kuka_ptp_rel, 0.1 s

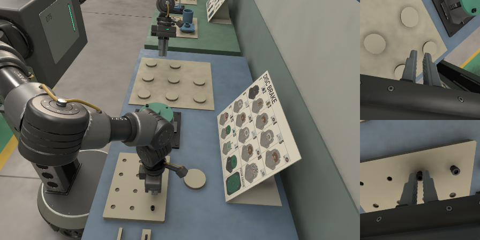R joints 98 45 -126 98 -60 2 -43, 509 -372 36, 0 0 -100, 9 -100 0, 11. L joints 104 54 -104 123 -58 13 119, 451 228 187, 2 -44 -90, -69 -66 30, 12. Torso joints 786. Base. Camera 583 -790 769, -2 72 -70, 99 9 6

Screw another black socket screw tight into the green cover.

R: PTP_REL {A1 0.78, A2 0.19, A3 0.15, A4 0.51, A5 -0.64, A6 0.35, A7 0.25}
R: GRIP(0.3)
